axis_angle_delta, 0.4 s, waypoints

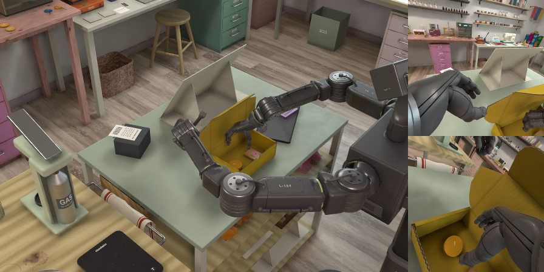R 575 54 915, -2 9 -100, 90 44 2, 66, tips 13 0 105, 18 78 105, 4 78 105, -11 79 102, -23 80 90. L 659 217 1030, -1 -71 -71, -100 1 1, 26, tips 12 -20 104, 18 -59 105, 3 -58 105, -11 -59 102, -23 -61 92. Base. Camera -224 1139 2027, 52 -58 -62, -74 -68 1

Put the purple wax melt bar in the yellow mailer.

right position: 0.6 -15.1 4.0; rotation: 0.64 -0.14 -0.76 12.2; gripper: 6.6; thumb: 0.0 -0.1 0.0; index: 0.0 0.0 0.0; middle: 0.0 0.0 0.0; ring: 0.0 0.0 0.0; little: 0.0 -0.1 0.0
left position: 0.0 -0.1 0.0; rotation: 0.34 -0.92 0.20 0.1; gripper: 2.6; thumb: 0.0 0.0 0.0; index: 0.0 0.0 0.0; middle: 0.0 0.0 0.0; ring: 0.0 0.0 0.0; little: 0.0 -0.1 0.0
base: 0.0 0.0 0.0
